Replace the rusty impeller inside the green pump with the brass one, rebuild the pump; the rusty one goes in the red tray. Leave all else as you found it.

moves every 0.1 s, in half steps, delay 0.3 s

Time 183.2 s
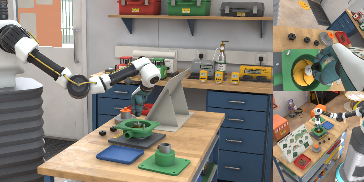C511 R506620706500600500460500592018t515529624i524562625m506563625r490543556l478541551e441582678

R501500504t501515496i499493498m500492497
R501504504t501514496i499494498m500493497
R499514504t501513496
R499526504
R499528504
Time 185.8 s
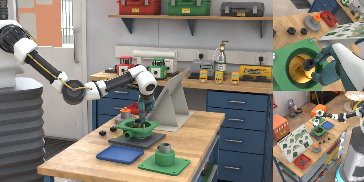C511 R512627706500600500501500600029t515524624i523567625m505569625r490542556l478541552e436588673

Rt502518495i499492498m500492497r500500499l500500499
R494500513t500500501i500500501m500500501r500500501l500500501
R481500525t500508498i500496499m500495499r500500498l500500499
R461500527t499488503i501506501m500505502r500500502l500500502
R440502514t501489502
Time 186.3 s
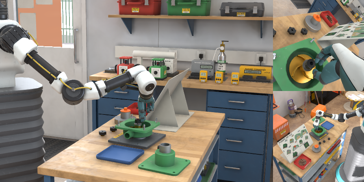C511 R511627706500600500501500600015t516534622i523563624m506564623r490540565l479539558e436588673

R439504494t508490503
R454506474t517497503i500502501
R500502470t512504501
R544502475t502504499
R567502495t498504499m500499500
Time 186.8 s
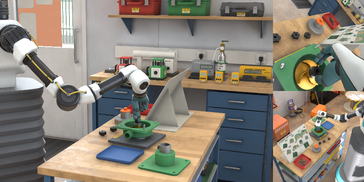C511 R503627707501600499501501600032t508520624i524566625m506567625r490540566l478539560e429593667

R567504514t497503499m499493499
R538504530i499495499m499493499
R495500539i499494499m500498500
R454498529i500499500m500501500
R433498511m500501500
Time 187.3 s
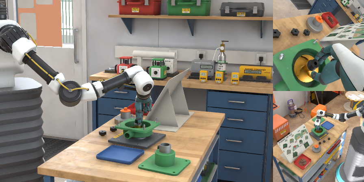C511 R510627704500600500501500600029t516526624i524571626m506568625r490540566l478539560e436588671

R437500491
R461500478t509508500
R506502470
R548504476t500502500
R567502495t499500500
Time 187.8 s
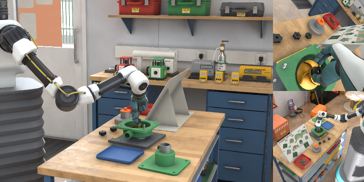C511 R502627707501600500501500600029t513523625i524566626m506567625r490540566l478539560e429593666

R565504514
R536502529m500494499
R493500538i499495499m500499500
R456498529i500499499
R433500511
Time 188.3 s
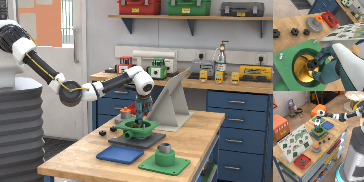C511 R510627704500600500501500600027t515527624i525571626m506568626r490540566l478539560e436588671

R439500492
R461500478t510508500
R506500470
R546504476t501501500
R567502495t499500500
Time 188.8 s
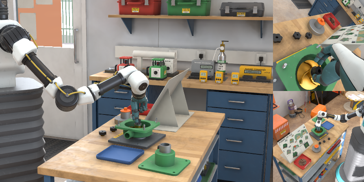C511 R502627707501600500501500600028t512523625i524566625m506566625r490540566l478539560e429593666

R565504514
R536502529t499499500m500494498
R493500538i498495500m500499500
R456498529i499499501
R435500512m500501500
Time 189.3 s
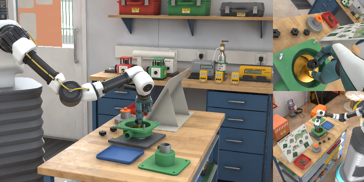C511 R510627704500600500501500600027t516527625i525571626m506568626r490540566l478539560e436588672

R439500492t505503500
R462500476t509508499
R506500470t504506499
R546504476t501501499
R567502495t499500500
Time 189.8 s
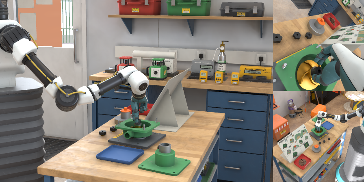C511 R502627707501600500501500600029t512522625i523567626m506567625r490540566l478539560e429593667

R565504514t499499500
R536502529i499495498m499494498
R493500538i500495498m500499500
R456500531i500499499
R435500512
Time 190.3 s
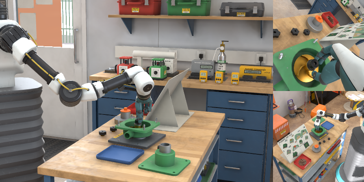C511 R510627704500600500501500600027t515527624i524571627m506568625r490540566l478539560e436588672

R437500491
R462500476t511508500
R505500472t505506500
R548502476t501502500
R565502495t499500500
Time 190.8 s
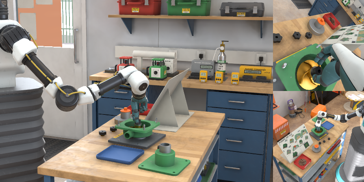C511 R502628707501600500501500600029t512522624i523566625m506567625r490540566l478539560e429593667

R565504514m499494498
R536504529m499494498
R493500538i499495500m500499500
R456500529i500499500
R435500512
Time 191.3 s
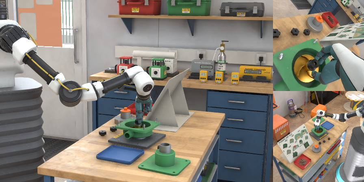C511 R510628704500600500501500600027t516527624i524570626m507568625r490540566l478539560e436588672

R439500492i500501500
R461500478t510508500
R503500472
R546502476t501501500
R567502495t499500500
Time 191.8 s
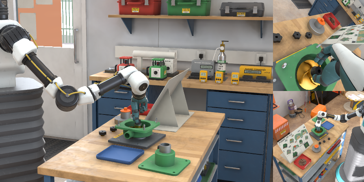C511 R502628707501600500501500600029t512522625i524566625m507567625r490540566l478539560e429593667

R567504514
R536504529i499495499m499495498
R493500538i499495499m500499499
R454498529i500499500
R432498513
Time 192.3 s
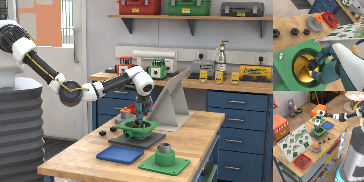C511 R510628704500600500501500600027t515527624i524570626m507568626r490540566l478539560e436588672

R437500491t505502500m500500501
R461500478t511508500
R506500470t506506499
R548502476t501502500
R563502496t499500500
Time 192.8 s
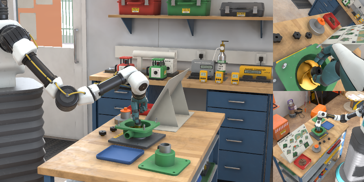C511 R502628707501600500501500600029t512522625i524567625m507567625r490540566l478539560e429593667

R557504513m498494498
R537504521m499495498
Ri499495499m500499499
Ri500499500
R497498503
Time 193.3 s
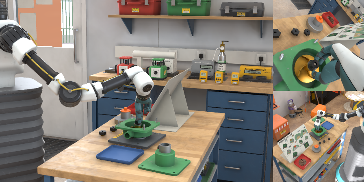C511 R509628704500600500501500600026t516527624i524571626m506567626r490540566l478539560e435589671

hold
hold
hold
R489500520
R473500531
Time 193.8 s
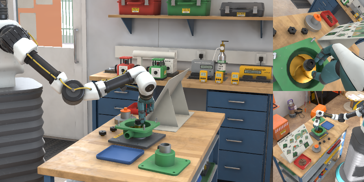C511 R511628706500600500501500600024t515527624i524567626m506566625r490540566l478539560e436588673

R451502521
R436502501
R447502482t509506500
R477500473t509510499
R527500471t502503500
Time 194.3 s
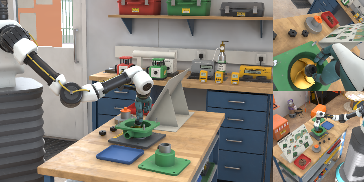C511 R507628709501600500501500600030t507522625i524567626m506566625r490540566l478539560e433591672

R558504484
R568504506t499499500
R554504522t499499500m499493499
R516502533
R474500538
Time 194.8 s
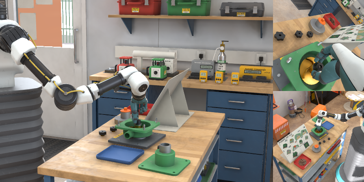C511 R505628704500600501500499600028t516528625i524568626m507573626r490540566l478539560e432591667

R442500520m500501500
R434498503m500501500
R449500483t509506500
R480500472t508509499
R527502471t502503499
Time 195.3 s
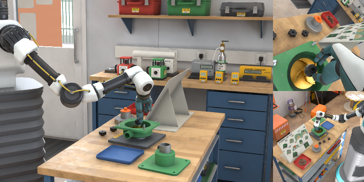C511 R507628709501600500501500600030t507522625i524567626m506566625r490540566l478539560e432591672

R560502485
R570502507t499499500
R554504522m499492498
R514502534m500497499
R474498538t499500500m500499500
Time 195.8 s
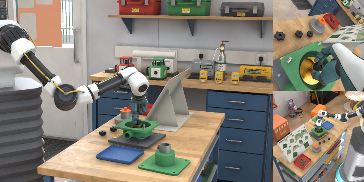C511 R505628703500600501500499600028t516528624i524568626m507573627r490540566l478539560e432591667

R442498522m500501500
R434500503
R449502483t509506500
R480500472t509510499
R529500472t503503500
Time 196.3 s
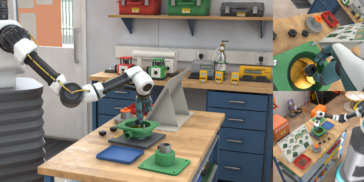C511 R507628709501600500501500600030t507522624i524567626m506566625r490540566l478539560e432591672

R560502485t499500500
R570502507
R554504522t499499500m499493498
R514502534i498494499m500497500
R473500537i499498499m500499500
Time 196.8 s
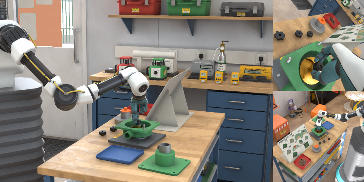C511 R505628704500600501500499600028t516528624i524568626m507573627r490540566l478539560e432590667

R442498522
R434498503m500501500
R449500483t509506500
R480500472t509510499
R527502471t502503500
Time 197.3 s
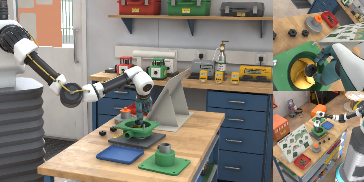C511 R507628709501600500501500600029t507522624i523566625m506566625r490540566l478539560e432592672

R558504484
R570502507t499499500
R557502524m498492498
R520502534
R474500538m500499500
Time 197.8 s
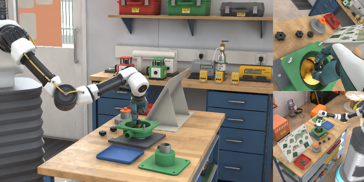C511 R505628703500600501500499600028t516527624i523567625m508574627r490540566l478539560e432591667

R440498522
R432498502
R447500482t510505500
R474500472t517509501
R525498470t506505500
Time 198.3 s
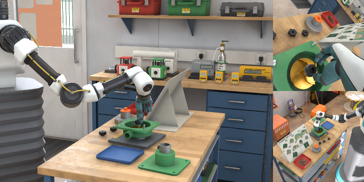C511 R507629709501600500501500600028t506523624i523566625m506566625r490540566l478539560e432592672

R558502484t500501500
R565504507t498499500
R552504522m498492498
R531502519
Ri500498500m500499500
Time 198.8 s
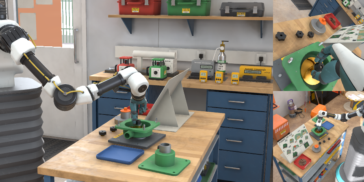C511 R504628703500600501500499600027t517528624i523567625m508574627r490540566l478539560e431591667

Rm500501500
hold
hold
hold
R502478505
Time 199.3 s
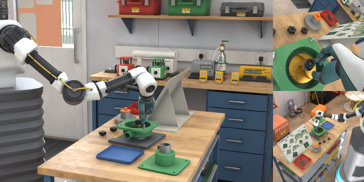C511 R512629706500600500501500600024t515527624i524566625m506566625r490540566l478539560e436588674

R499454510t500494500i500506500m500506500
R490446543t500482500i500518500m500518500
R475460578t500478500i500522500m500522500
R468480605
R468496614
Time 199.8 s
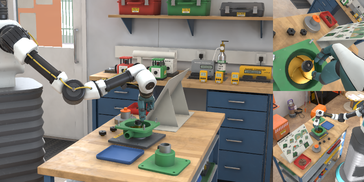C511 R511624706500600500501500600027t515526624i524567625m506568625r490540566l478539560e437587673

R469506616
R469508616i500501500
R468508614
R467508616
R469508616
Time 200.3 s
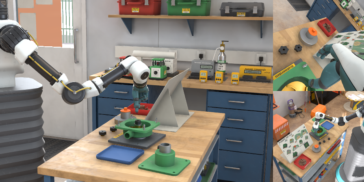C511 R504619730500600500501500600070t515504624i524589625m506590625r490540566l478539560e434592689

R470508614
R468506612
R471506604
R478506583
R486504559
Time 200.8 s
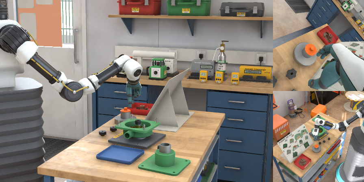C511 R496621759500600500501500600071t515504624i524590625m506590625r490540566l478539560e427594712

R493502532
hold
hold
hold
hold
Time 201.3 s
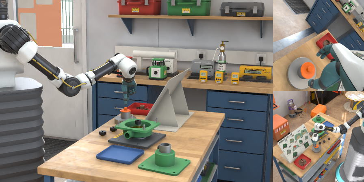C511 R490622777500600500501500600071t515504624i524590625m506590625r490540566l478539560e422590726

hold
R501504503
hold
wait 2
R500522500
R496542499
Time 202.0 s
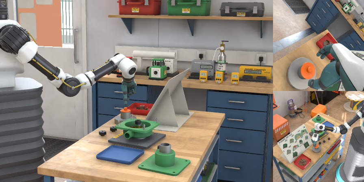C511 R490622777500600500501500600071t515504624i524590625m506590625r490540566l478539560e422591725

R496560499
R501560503
R503556503
R501546504
R501528504
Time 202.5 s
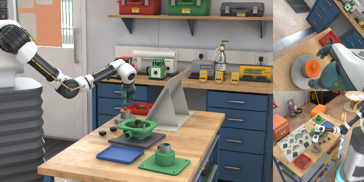C511 R489630776500600500501500600071t515504624i524590625m506590625r490540566l478539560e421593724

hold
hold
Rt500506500i500494500m500494500
Rt500512500i500488500m500488500
Rt500512500i500488500m500488500
Rt500511500i500490500m500489500
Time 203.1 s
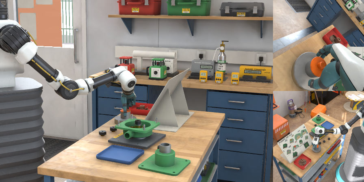C511 R490638776500600500501500600071t515504624i524590625m506590625r490540566l478539560e420594723

Ri500497500m500497500r500500499l501500499
Rt501517497i499493499m500493498r500500497l501500497
Rt502529493i499488498m500488496
Rt502530492i499486497m500487495r500500497l501500497
R501502504t502532491i498483496m500483495r500500497l501500497
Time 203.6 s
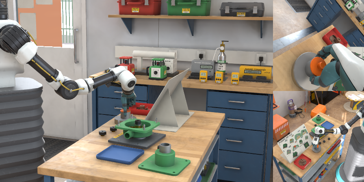C511 R490638776500600500501500600049t515514625i524578626m506578626r490540566l479539559e420594723

Rt502531492i498482497
Rr500500497l500500498
Ri498483497r500500497l500500498
hold
Rt503529493i498485497m500485496r500501498l500501498
Rt503527493i498486497m500486496
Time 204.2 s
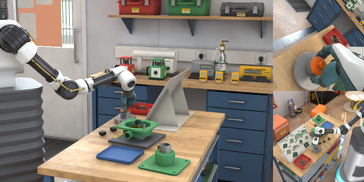C511 R489638776500600500501500600046t515516624i524577625m506578625r490540560l479539555e420594723

Rt502526494m500486497r500501498
Rm500487497r499501499l500501499
hold
Rr499501499l500501499
Rt503526494r500502499
R501492503
R502476501
R504450495500504500500
R508426484500510500500
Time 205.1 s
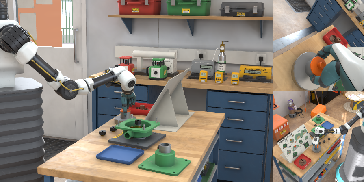C511 R489638776500600500501500600046t515516624i524577625m506578625r490542556l478542551e420594723

R511408468500514500500
R514404454500518500500
R516410442499524502500
R516424434499528502500
R519446424499532502500
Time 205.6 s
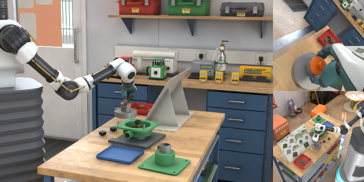C511 R490624772500600500506500600046t516516624i524577625m506578625r490543556l478542551e421594722

R521472414500534500500
R523492408500536500500
R524500405500538500500
R523500407500538500500
R523500407497538501500
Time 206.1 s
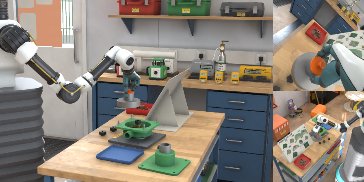C511 R495608753500600500531500595046t516516624i524577625m506578625r490543556l478542551e424597710

R525500407497538501500
R525502409500538500500
R522502410500538500500
R521500412498536499500
R518500428498530499500
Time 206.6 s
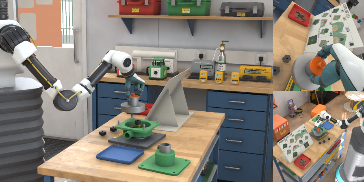C511 R501608728499600500561500579046t516516624i524577625m506578625r490543556l478542551e425601687

R516500448498522499500
R510500472500514500500
hold
hold
hold
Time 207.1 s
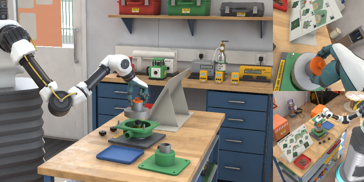C511 R505608707500600500581500559046t516516624i524577625m506578625r490543556l478542551e423598666

Rt501526494
R502502505
R503518503
R503536503
R502542505
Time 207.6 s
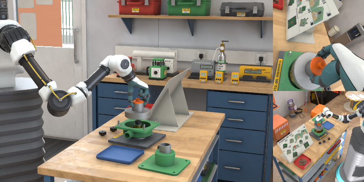C511 R506608705500600501582500557046t516516624i524577625m506578625r490543556l478542551e423597664

R504536506
R502532505
R502530505
R501534504
R501542504
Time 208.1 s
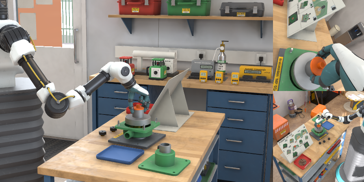C511 R506617705500600500582500557046t515516624i524577625m506578625r490543556l478542551e420600664

R501540504
R502530505
R502514505
hold
hold
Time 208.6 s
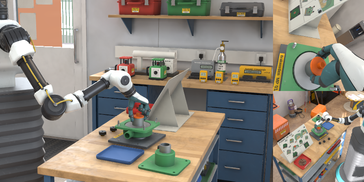C511 R506626705500600500582500557046t515516624i524577625m506578625r490543556l478542551e417602665

R501502504t501520497i498490499m500490498
Rt500507499i499497499m500497499
Rt500499500i500501500m500501500
Rt500497500i500503500m500503500
Rt500495500i500505500m500505500
Rt500486500i500514500m500514500r500498504l500499504
Rt500489500i500510500m500510500r500499504l500499503
Rt500494500m500505500r500498507l501498506
Rl500499503
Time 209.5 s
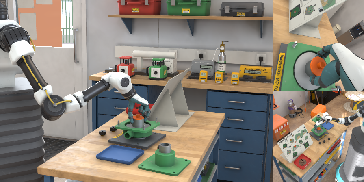C511 R506628705500600500582500557053t515513625i524580625m506581625r490543556l478542551e416603666

Rt500501500r500500503l500500503
R501500504r500500502l500500502
Rr500500502l501499502
R501496503l501499502
R501476503r500500502
